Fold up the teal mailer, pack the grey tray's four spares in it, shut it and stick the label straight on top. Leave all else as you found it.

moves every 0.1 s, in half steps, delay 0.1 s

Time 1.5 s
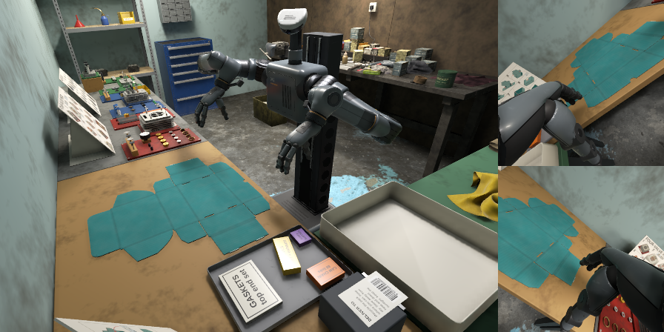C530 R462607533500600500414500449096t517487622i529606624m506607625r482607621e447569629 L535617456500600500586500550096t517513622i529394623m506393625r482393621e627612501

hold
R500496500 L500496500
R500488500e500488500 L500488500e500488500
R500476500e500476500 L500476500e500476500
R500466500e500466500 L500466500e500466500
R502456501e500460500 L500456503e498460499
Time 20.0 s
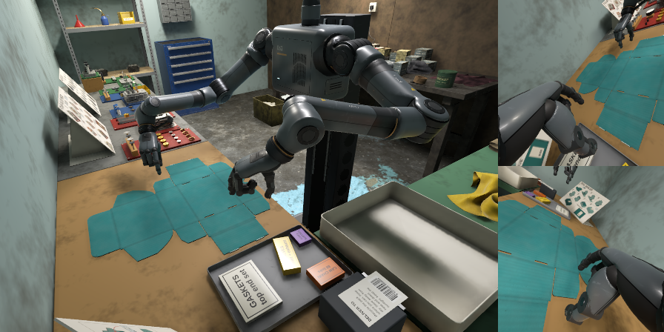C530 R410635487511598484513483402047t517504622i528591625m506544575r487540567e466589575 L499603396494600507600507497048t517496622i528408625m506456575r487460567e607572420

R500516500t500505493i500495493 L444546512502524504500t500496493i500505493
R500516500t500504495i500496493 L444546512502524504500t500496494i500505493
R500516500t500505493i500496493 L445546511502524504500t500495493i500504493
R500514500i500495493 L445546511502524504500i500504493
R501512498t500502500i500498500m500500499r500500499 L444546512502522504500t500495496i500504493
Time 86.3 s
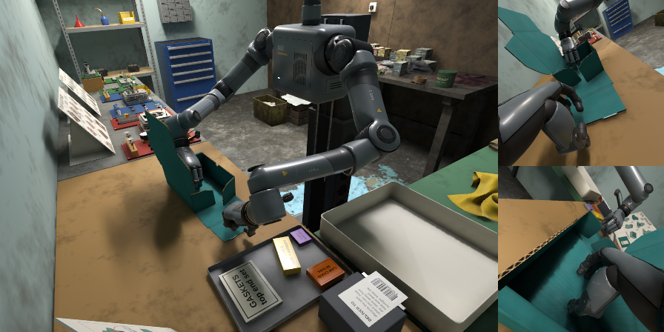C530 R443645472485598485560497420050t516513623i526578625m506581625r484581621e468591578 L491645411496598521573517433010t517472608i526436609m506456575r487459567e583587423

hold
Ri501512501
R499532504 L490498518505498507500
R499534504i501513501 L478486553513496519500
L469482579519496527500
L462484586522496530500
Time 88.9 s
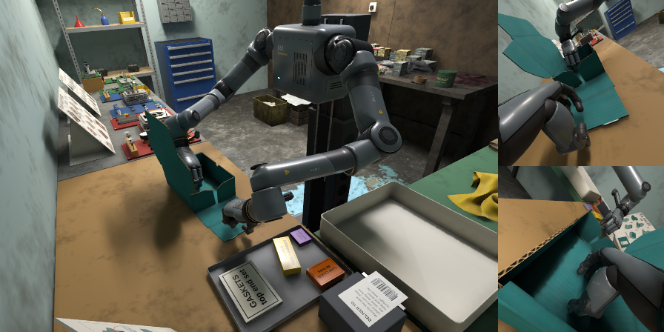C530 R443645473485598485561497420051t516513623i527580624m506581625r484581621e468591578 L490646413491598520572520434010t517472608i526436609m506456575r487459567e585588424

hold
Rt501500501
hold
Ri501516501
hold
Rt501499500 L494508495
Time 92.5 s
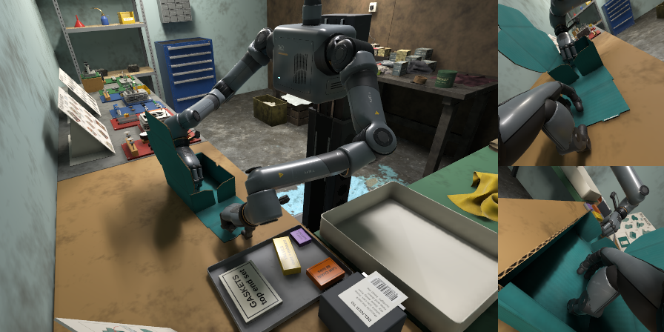C530 R443645473485598485560497420051t517513624i527580625m506581625r484581621e468591578 L488650413493598517573516433013t517475609i526436609m506456575r487459567e582589425

L495498503512500508500t502491498
L493486505515500513500
L492476506518498516500t503490497
L489472509518498516500t504489496
Ri502518500 L484470515514498512500
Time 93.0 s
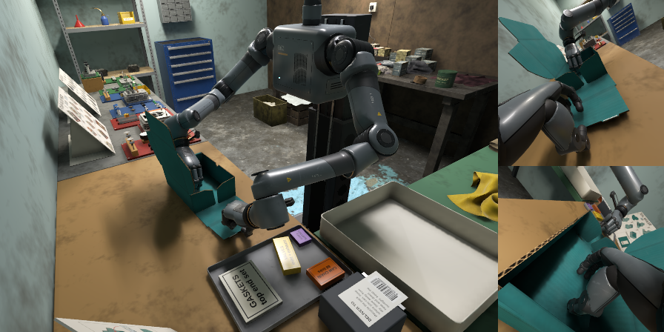C530 R443645473485598485560497420051t517513624i527580625m506581625r484581621e468591578 L488645414484595527571530436013t515475609i526436609m506456575r487459567e584590426

Rt500500499 L480472520511500509500
L483486517t504489497
Ri502519500
hold
Ri502520499
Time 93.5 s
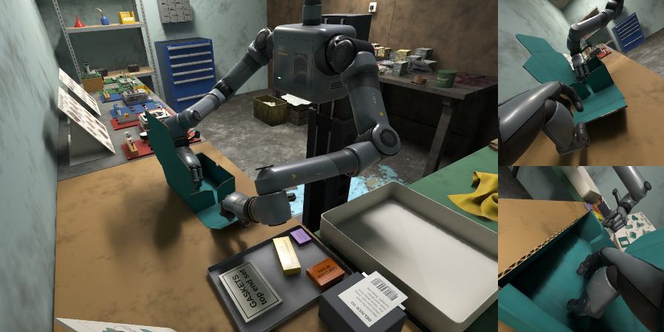C530 R443645473485598485561497420051t517513623i526579625m506581625r484581621e468591578 L487639415479593531569537438010t517472606i526436609m506456575r487459567e585590426

Rt500500501 L488510511
L483500520t503493500
Ri502521499 L474488530504500501500
L467488538
L465492541t502497502
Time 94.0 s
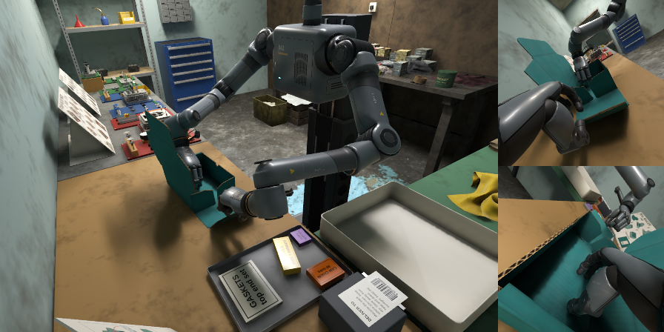C530 R443645473485598485560497420051t517513624i527580625m506581625r484581621e468591578 L484635418478592533569538438004t519466603i526436609m506456575r487459567e585590426

Ri502521498 L467502541500500497500t501501504
L467510538497500495500t500505505
R504538495i502519498 L471516533492500491500t499509507
Ri502517498 L474522530489500488500t498511507
L474514527489500488500t498508504
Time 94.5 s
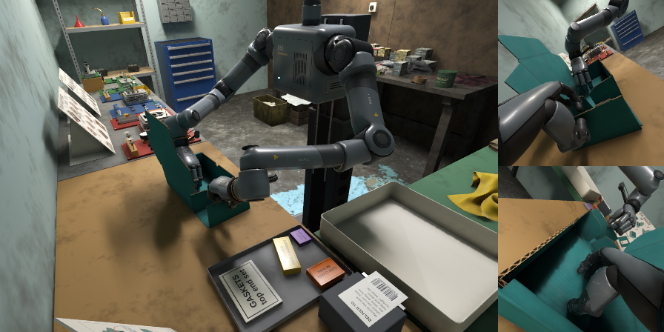C530 R443645473485598485560497420053t517512624i527582625m506581625r484581621e468591578 L477634429483594529570532437005t520468607i526436609m506456574r487459567e582591427

Ri502517499 L473512525488502487500t498501500i500502500
Rt500500499 L484510512491502489500t498498499
Rt500501499 L494506498494500492500t499497498
Ri502517500 L502504489495500493500
R504536498 L502504489495502493500t501496498i500503498m500500499r500500499
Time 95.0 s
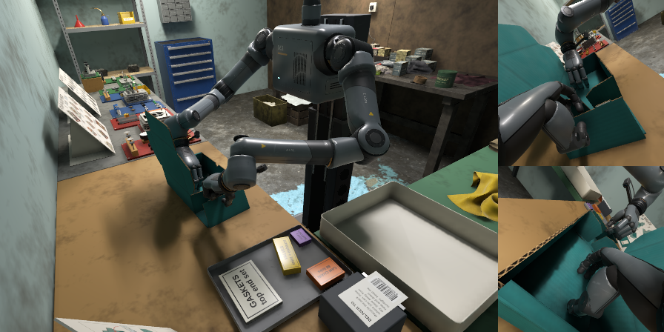C530 R443645473485598485560497420052t517512623i527582624m506581625r484581621e468591578 L474635433492598520573519434007t517470608i525437609m506456575r487459567e579590425

Ri502517500 L502506489495502493500t501496498m500500497r500500498
Rt500500501 L501504487495500493500t500497499i500502499r500500497
R502536501 L499504489495500493500i500501500m500500498
L501504490497502495500t500498500
L501504490498502496500t500498500i500501500
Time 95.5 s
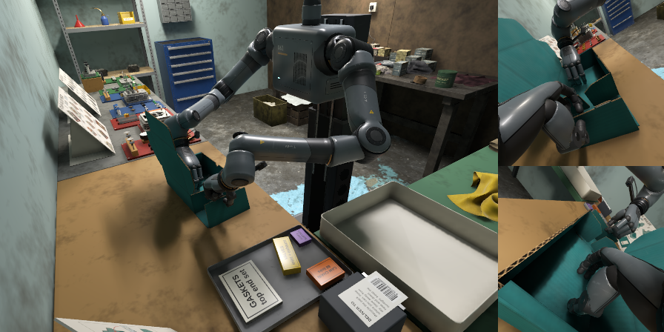C530 R443645473485598485561497420051t517513624i527581624m506581625r484581621e468591578 L476635431498599515573512433003t518468606i525440607m506456572r487459564e578588424

Lt500497500i500502500
Rt499498500 Lt501497499i500503499m500500499
L495506496500500500500t501496499i500503499r500500499
Lt501495498i500503499
Ri502517500 Lt500495499m500500499
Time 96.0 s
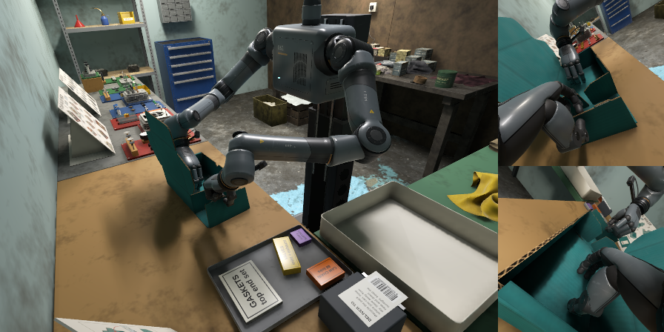C530 R443645473485598485560497420051t517513624i527581624m506581625r484581621e468591578 L477635430499599514572510432000t518466606i525443607m506456571r487459563e578588423

Li500502500r500500499
L497502492t500496499i500502500
Ri502516500 L499500489498500499500t501495498i500503499
Rt501500500 L499500489t501494498i500504499m500500498r500499499
L497504492i500505498m500500497r500499498
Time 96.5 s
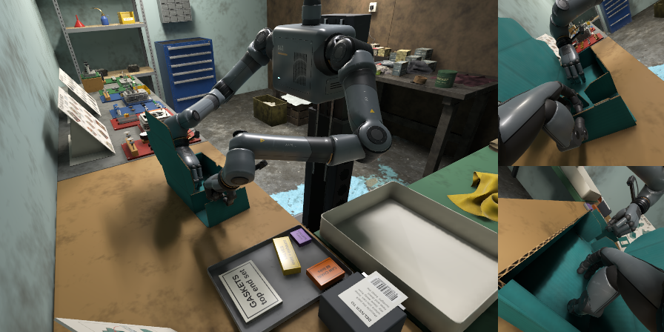C530 R443645473485598485560497420052t516512624i527581625m506581625r484581621e468591578 L477634430499599513572509432000t518463606i525445607m506456570r487459562e578587423

Lt501494498r500500497
Rt500501500 Lt501493497i500506497m500500497r500500497
Lt501492497i500507497r500499498
Lt501491496i499507496
L495504496t501490496i499508496
L493484499497500495500t501489495i499509495
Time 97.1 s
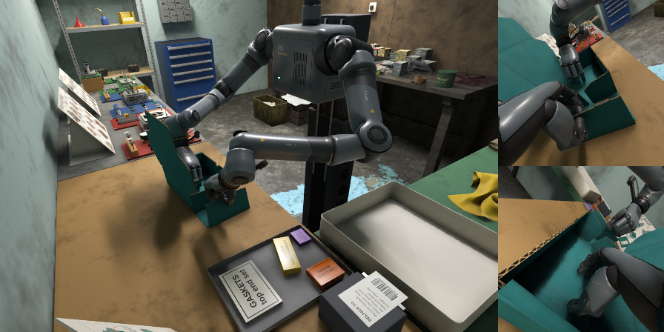C530 R443645473485598485560497420052t517512624i527581625m506581625r484581621e468591578 L477634429499599512572509431000t518462607i525446607m506456565r487458558e578587423

Ri501515500 L489458501492500491500m500500501
L481446513489502488500t502488494i499510494
L472448523489502488500t502487493
L464456535491500489500t503486493i499511493
L459464541491500489500
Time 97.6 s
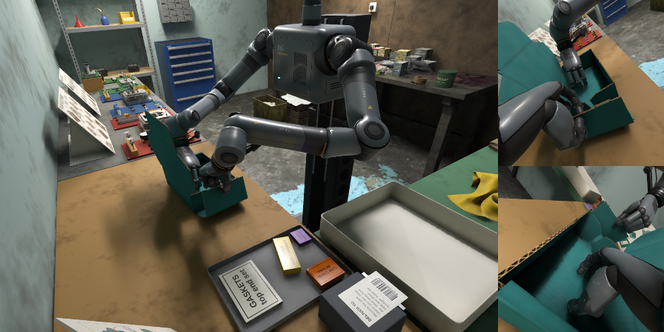C530 R443645473485598485560497420052t517513624i527581625m506581625r484581621e468591578 L475624432507600505572498431000t517462607i524447608m506456566r487458558e574583420

L456472544492502488500i499512492m500500499
L455480549492502488500t503485492i499513491
L454490550491502489500
L453498552491502489500t504484491i499514489m500500499r500500499
L454508550492502491500
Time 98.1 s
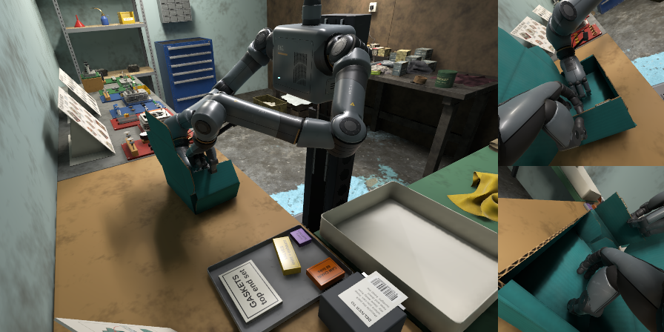C530 R443645473485598485560497420052t517513624i527581625m506581625r484581621e468591578 L466616445518598495570483431000t517462607i525446609m506456565r487458558e559580421

L455514546495502493500t504483491i499516488m500499499
L482510511504500501500
L515498468517498514500
L534492439521498521500i499518485m500500499r500499499
Rt500499500 L541498432521498521500t503485493i499515489
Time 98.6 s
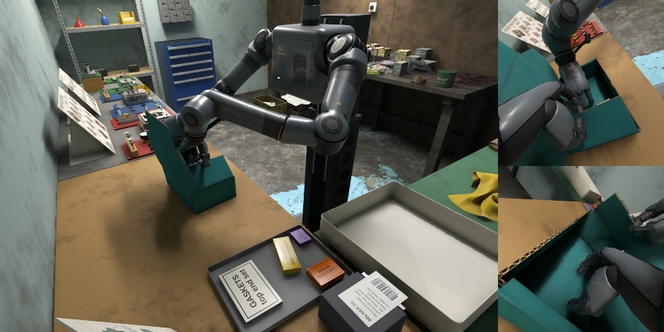C530 R443645473485598485560497420051t517513624i527582625m506581625r484581621e468591578 L461616452519598494570483431000t517462607i525445610m506455564r487458557e553580423

Ri501514499 L535500438520498520500t501494497i499507496r500500499
L530500447518498516500t500501500i500499501m500500501r500501501e564502490
L520496459514500512500t500502500i500497501m500500501
L512492471509500508500t500500499i500499501
L508488478508500507500t500501500i500499500
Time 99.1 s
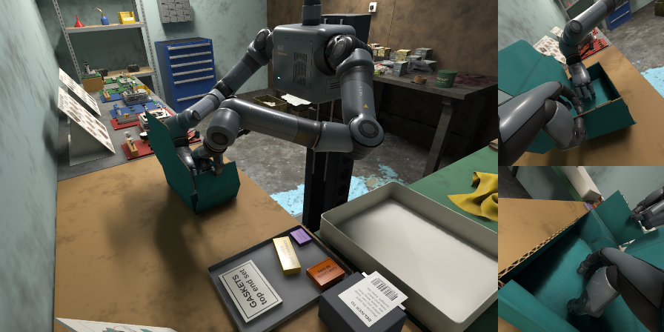C530 R443645473485598485560497420052t517513624i527581624m506581625r484581621e468591578 L470615439503600509573504432000t517462607i525446609m506455564r486458557e571582419

L509488481506500505500t500501500i500499500
L507488480506498505500t500508501i501492500m500501504r500501503
L507490480507498504500t500509502i501491500m500500506r500501505
L503494484t501507500i501493499m500500506r500502506
Ri501514500 Lt500503500m500500506r500501506
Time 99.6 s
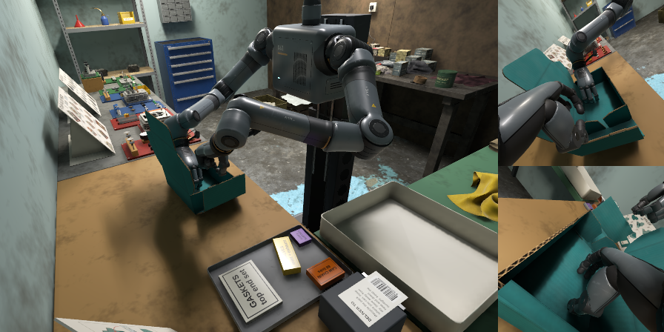C530 R443645473485598485560497420052t517513624i527581624m506581625r484581621e468591578 L473610435496599516573513433005t517468607i525439610m506456568r487459560e576582419

Lm500501505
Lt500501500
Ri501513501 Lr500500501
Lt500504504i500494503m500499503r500500501
Lt499518513i502475508m500491519r500499511
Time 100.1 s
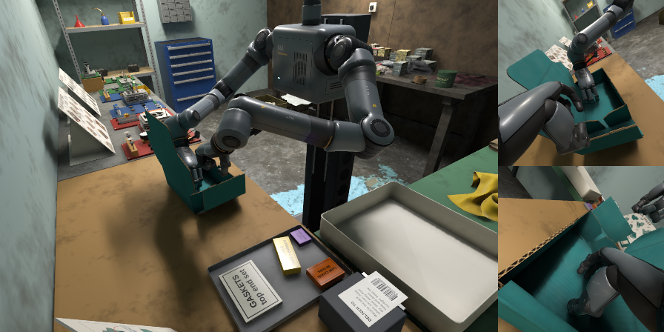C530 R443645473485598485560497420052t517513624i527581624m506581625r484581621e468591578 L473609434496599516573514433009t517472607i526436609m506456574r487460566e577581419

Lt499542513i504458506m500461538r499482537
Lt500555499i505444495m500431534r495439546
Lt501546488i504462493m500422513r493421529
Ri501514500 Lt501528485i503476490m500446495r493427502
Lm500476492
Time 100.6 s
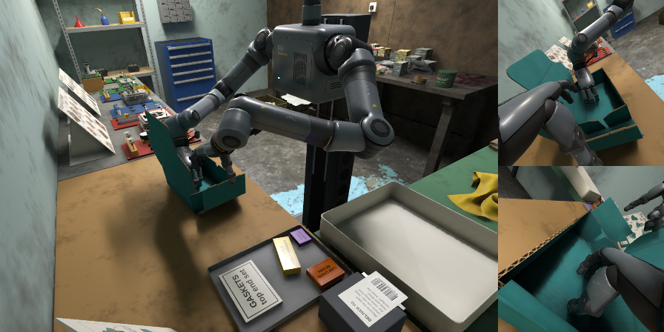C530 R443645473485598485560497420052t517513624i527581625m506581625r484581621e468591578 L473609434496599516573514433096t517522617i531378612m506394616r483410616e577581419

Lm500493496r498484492
hold
Ri501514499 Lr500498498
hold
hold
L502504486500502506500t500499500i500503502m500501502r500501502
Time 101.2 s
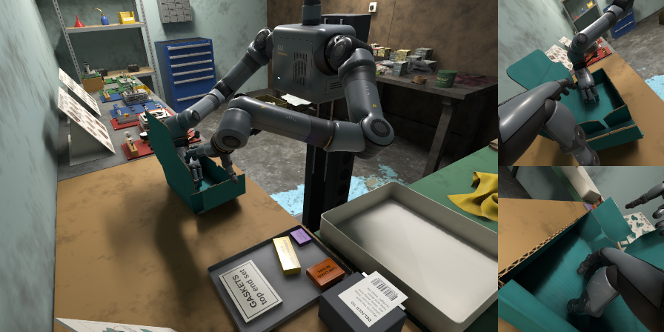C530 R443645473485598485560497420052t517513624i527581625m506581625r484581621e468591578 L473609434496599516573514433096t517536607i532370606m506369607r480370604e577581419

L508504478502502510500i500502501m500501500r501506506
L512506474504502511500t500492505i500506503m500503501
L511506472502504513500t500496503i499504504m500505504r500504503
Ri501513501 L509504474501504511500t500496505i499508508m500509509r501506504
L509504474502502510500t500494506i499509508m500510509r501505504
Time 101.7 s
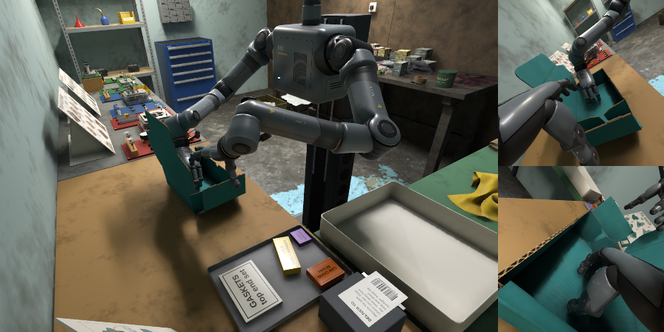C530 R443645473485598485560497420052t517513624i527581624m506581625r484581621e468591578 L476609430488598517570521431096t517531610i531375609m506372609r480375609e581582420

L509504474502502510500t500495504i499505504m500505504r501505504
L509506474502502510500t500493504i499507505m500506504r500504503
L509506474504504511500t500491504i499506504m500505504r501505504
L511506475504504511500i499507504m500508505r501507505
L509506474501502511500t500494502i499507503
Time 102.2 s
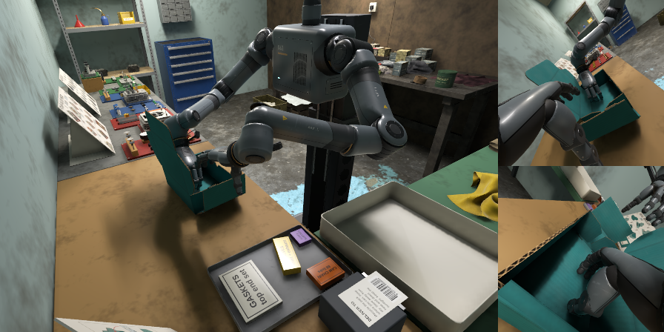C530 R443645473485598485560497420052t517512624i527581625m506581625r484581621e468591578 L480609424478595520565530430096t517523617i530385619m506383619r481382615e586584421

L510510477502502510500t500495502i499507503m500506503r501506503
L510510477504504511500t500494503m500505503r501506503
L510512477504504511500i499505503m500505503r501506503
L508516478502504510500i500502501m500505501r500505502
L507518480502504510500t499495502i500504502m500506500r501507501
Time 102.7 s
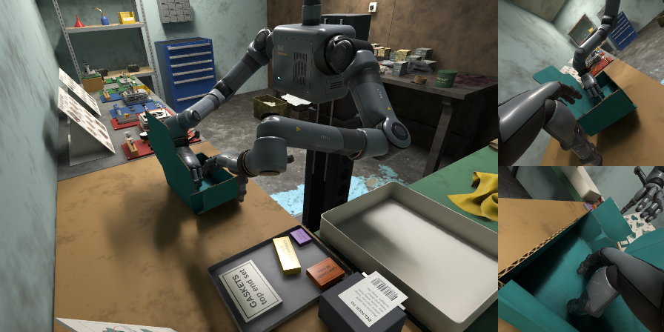C530 R443645473485598485560497420052t517512624i527581625m506581625r484581621e468591578 L483610419468592522560537429096t517514621i529394623m506391624r482391620e590586423

L507522480503504508500t499492502i499507501r500505500
L507524482503506508500t500491501i499508501m500507500r501506500
Rt501501499 L505528485505508510500t500495501r500504500
L505534485503508508500t500495500i500504500m500507500r501506500
L503536487503506508500t500513496i500504500m500505500
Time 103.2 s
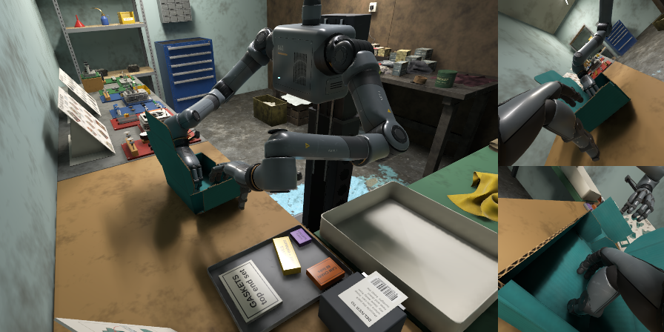C530 R443645473485598485560497420052t517513624i527581625m506581625r484581621e468591578 L486615415460588527551545427086t517505623i528403625m506401624r483400621e590589426

Rt500499500 L502538491503506508500t500512496i499506499m500507500r501506500
L502538494505508507500t500506499i500504500
L497538500505508507500t500492502i500504500m500505500r500504500
L480532523509506511500i500504500m500505500r500504500
L462526547514506515500t500491501r500504500
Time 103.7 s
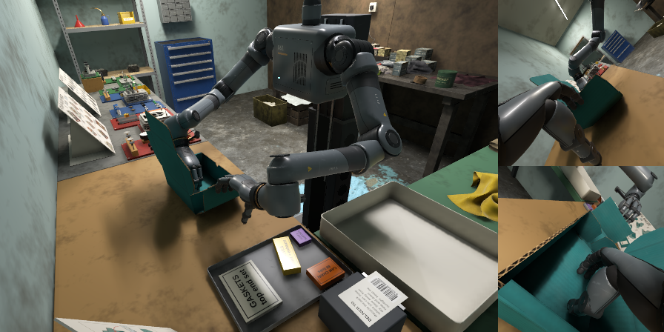C530 R443645473485598485560497420052t517513623i527581625m506581625r484581621e468591578 L487624415455583532542552425085t517511622i528410625m506409624r483408621e587592428

L452520559515506516500t500492500m500503500r500504500e473522522
L449514565515506513500t500489500i500501500r500503500
L451510563512504510500t500492501i500505500m500503500
L452508559508502509500t500483501i499511500m500506500
L453508554500502506500t501477499i499514499m500508499
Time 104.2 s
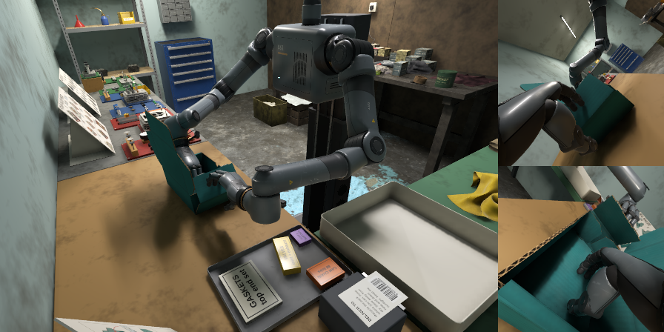C530 R443645473485598485560497420052t517512623i527581625m506581625r484581621e468591578 L476627432447572545530566431065t517495624i527414625m506414624r484413621e580598434

L454508553494498500500t501483499i499509500m500504500
L455508549484494494500t500509499i501491500m500495500
L458510543477494490500i501486501
L473506525484496494500i501485500
Lt499507499i501491499
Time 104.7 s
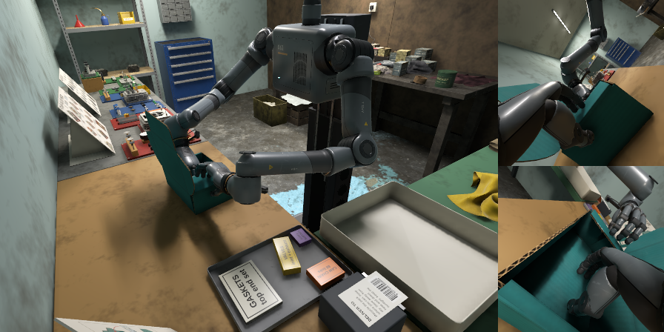C530 R443645473485598485560497420052t517512623i527581625m506581625r484581621e468591578 L466628445446575539532560427048t517483624i527420625m506417624r484413621e577601438

L497506495
Lt500501500i500499500
L495504496500500500500t500499500i500501500
Li500503500
L495506496493498496500t500495500i499506500m500503500r500504500
